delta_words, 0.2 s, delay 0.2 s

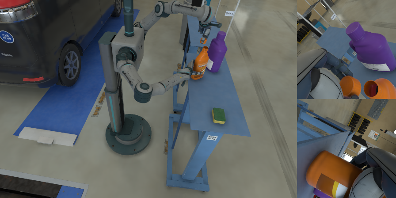R 401 779 1044, 93 27 26, -27 1 96, 56, tips 15 13 122, 21 84 123, 4 85 123, -12 85 119, -29 101 98. L 385 557 1068, 0 100 1, -45 1 -89, 32, tips 14 -20 122, 24 -67 123, 6 -68 123, -8 -28 64, -17 -31 57. Camera 1845, 3 73 69, 100 -4 0

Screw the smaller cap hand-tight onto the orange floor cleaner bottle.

R left 1 up 1 tipaway 0 close 15t503537489i498477498m500489498r500495500l500500500 L right 5 down 1 near 5 tipaway 0 close 15t501482496i499507499m499512496r500500498l500500501
